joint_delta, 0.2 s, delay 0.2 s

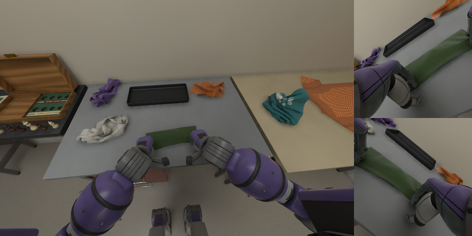R joints 23 37 -44 133 0 -82 50, 342 -106 818, -3 -1 -100, 99 10 -3, 20, tips 15 29 124, 21 65 125, 4 65 125, -13 65 122. L joints 14 23 -38 133 -13 -88 48, 331 93 818, -3 -1 -100, -99 -10 3, 20, tips 15 -29 124, 21 -64 125, 4 -64 125, -13 -65 122. Torso joints 464. Base. Head -5 55. Camera 143 -6 1341, 57 -5 -82, -9 -100 0

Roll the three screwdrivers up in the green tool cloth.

R493504500510505490501501t500500500i500500500m500501500r500500500 L491500497510498489499501t500500500i500500500m501500500r500499500
